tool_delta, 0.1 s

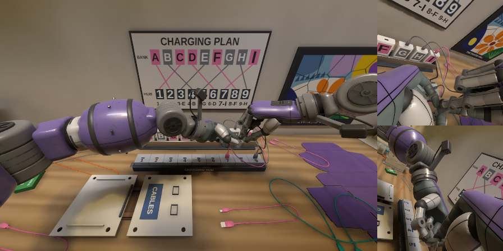R 157 231 305, -32 93 18, -80 -37 47, 0, tips 15 34 125, 17 52 126, 6 43 69, -10 40 61. L 155 254 296, 86 34 -40, -24 -42 -87, 5, tips 18 -33 107, 19 -59 108, 6 -45 63, -10 -43 56. Base. Head 0 33. Camera 443, 0 54 84, 100 0 0

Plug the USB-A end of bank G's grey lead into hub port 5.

R500500500t501515496i502488496m500500498r500500498 L500500499500500500502t500502500i500499500m500500500r500500500 B500500500
